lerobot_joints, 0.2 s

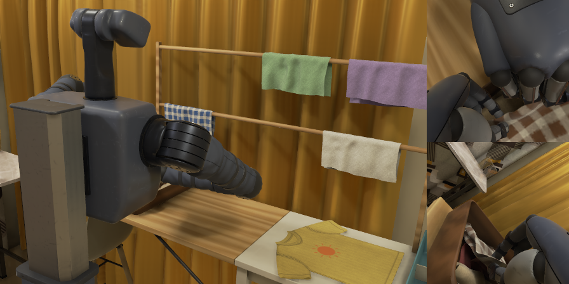R joints 58 11 -93 98 11 -31 32, 449 202 69, 42 34 -84, 10 90 42, 0, tips 15 41 122, 16 57 124, 7 45 63, -10 43 56, -22 41 51. L joints 100 36 -125 91 -72 51 128, 527 194 69, 9 41 -91, 10 90 42, 0, tips 15 -40 123, 17 -56 124, 7 -45 63, -10 -43 56, -22 -42 51. Torso joints 703. Base. Camera -715 -689 680, 86 43 -28, 46 -89 4
{"right_j1.pos": 58.2, "right_j2.pos": 11.5, "right_j3.pos": -93.2, "right_j4.pos": 98.2, "right_j5.pos": 10.6, "right_j6.pos": -31.3, "right_j7.pos": 31.5, "right_grip.pos": 0, "right_thumb_x.pos": 15.0, "right_thumb_y.pos": 41.1, "right_thumb_z.pos": 122.4, "right_index_x.pos": 16.4, "right_index_y.pos": 56.9, "right_index_z.pos": 124.1, "right_middle_x.pos": 6.7, "right_middle_y.pos": 44.7, "right_middle_z.pos": 63.2, "right_ring_x.pos": -10.0, "right_ring_y.pos": 43.4, "right_ring_z.pos": 55.7, "right_little_x.pos": -21.7, "right_little_y.pos": 41.4, "right_little_z.pos": 51.2, "left_j1.pos": 99.7, "left_j2.pos": 35.5, "left_j3.pos": -124.9, "left_j4.pos": 90.7, "left_j5.pos": -72.2, "left_j6.pos": 51.3, "left_j7.pos": 127.5, "left_grip.pos": 0, "left_thumb_x.pos": 15.2, "left_thumb_y.pos": -39.9, "left_thumb_z.pos": 123.3, "left_index_x.pos": 16.5, "left_index_y.pos": -55.6, "left_index_z.pos": 124.1, "left_middle_x.pos": 6.9, "left_middle_y.pos": -44.8, "left_middle_z.pos": 62.8, "left_ring_x.pos": -10.5, "left_ring_y.pos": -43.2, "left_ring_z.pos": 55.8, "left_little_x.pos": -22.0, "left_little_y.pos": -41.7, "left_little_z.pos": 51.2, "t1.pos": 702.7, "forward.pos": 0.0, "left.pos": 0.0, "turn_left.pos": 0.0}

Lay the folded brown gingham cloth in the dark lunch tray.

{"right_j1.pos": 57.6, "right_j2.pos": 12.3, "right_j3.pos": -93.5, "right_j4.pos": 98.5, "right_j5.pos": 9.7, "right_j6.pos": -30.7, "right_j7.pos": 31.9, "right_grip.pos": 0, "right_thumb_x.pos": 16.2, "right_thumb_y.pos": 50.3, "right_thumb_z.pos": 118.4, "right_index_x.pos": 18.1, "right_index_y.pos": 45.7, "right_index_z.pos": 119.9, "right_middle_x.pos": 6.7, "right_middle_y.pos": 44.8, "right_middle_z.pos": 63.1, "right_ring_x.pos": -10.2, "right_ring_y.pos": 43.7, "right_ring_z.pos": 55.4, "right_little_x.pos": -21.4, "right_little_y.pos": 41.4, "right_little_z.pos": 51.3, "left_j1.pos": 99.1, "left_j2.pos": 34.7, "left_j3.pos": -125.0, "left_j4.pos": 90.6, "left_j5.pos": -72.6, "left_j6.pos": 50.5, "left_j7.pos": 128.3, "left_grip.pos": 0, "left_thumb_x.pos": 17.0, "left_thumb_y.pos": -51.3, "left_thumb_z.pos": 118.9, "left_index_x.pos": 18.3, "left_index_y.pos": -44.6, "left_index_z.pos": 119.9, "left_middle_x.pos": 6.9, "left_middle_y.pos": -44.6, "left_middle_z.pos": 63.0, "left_ring_x.pos": -10.2, "left_ring_y.pos": -42.9, "left_ring_z.pos": 55.7, "left_little_x.pos": -21.6, "left_little_y.pos": -41.7, "left_little_z.pos": 51.3, "t1.pos": 702.1, "forward.pos": 0.0, "left.pos": 0.0, "turn_left.pos": 0.0}
